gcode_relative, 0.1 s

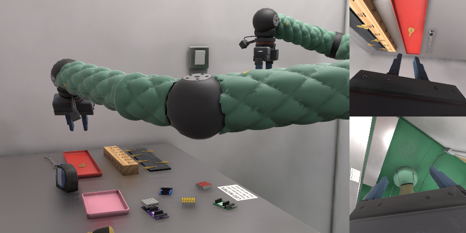R 612 -192 261, 0 0 -100, 0 -100 0, 110. L 1061 257 140, 32 -53 -79, 86 51 0, 31. Camera 236 1198 362, 46 -88 -16, -89 -46 0

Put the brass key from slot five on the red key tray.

G4 P0
